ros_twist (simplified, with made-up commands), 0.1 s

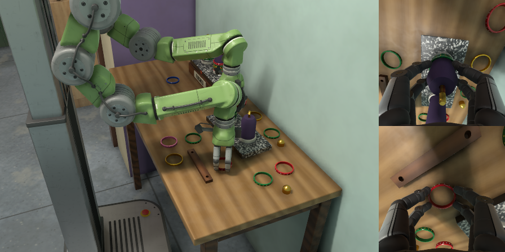R 402 -222 817, 0 0 -100, 35 94 0, 44, tips 19 -29 147, 18 31 147, -18 31 147, -18 -31 147. L 487 -13 878, -1 0 -100, 95 31 -1, 37, tips 19 26 145, 18 -27 146, -18 -24 145, -18 26 146. Base. Camera 108 -1111 1617, 17 80 -58, 98 -22 -2

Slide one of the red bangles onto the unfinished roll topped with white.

right_twist: {linear: {x: 0.000, y: 0.000, z: 0.000}, angular: {x: 0.00, y: 0.00, z: 0.00}}
right_gripper: {position: 0.028}
right_thumb: {thumb_x: 0.001, thumb_y: 0.061, thumb_z: -0.017}
right_index: {index_x: 0.000, index_y: -0.093, index_z: -0.027}
right_middle: {middle_x: 0.000, middle_y: -0.093, middle_z: -0.027}
right_ring: {ring_x: 0.000, ring_y: 0.095, ring_z: -0.027}
left_twist: {linear: {x: -0.002, y: 0.000, z: -0.012}, angular: {x: 0.00, y: 0.00, z: 0.00}}
left_gripper: {position: 0.022}
left_thumb: {thumb_x: 0.000, thumb_y: 0.000, thumb_z: 0.000}
left_index: {index_x: 0.000, index_y: 0.000, index_z: 0.000}
left_middle: {middle_x: 0.000, middle_y: 0.000, middle_z: 0.000}
left_ring: {ring_x: 0.000, ring_y: 0.000, ring_z: 0.000}
cmd_vel: {linear: {x: 0.000, y: 0.000}, angular: {z: 0.00}}
